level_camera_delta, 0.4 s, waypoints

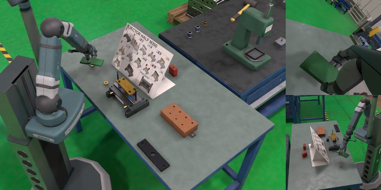R -325 1285 1525, 1 100 2, 26 -2 97, 50, tips 15 15 124, 24 79 126, 6 80 125. Base. Camera 1411, 0 72 69, 100 1 0

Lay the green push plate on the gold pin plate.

R613421422500531501485t502532492i499484498m499484496 B500500500
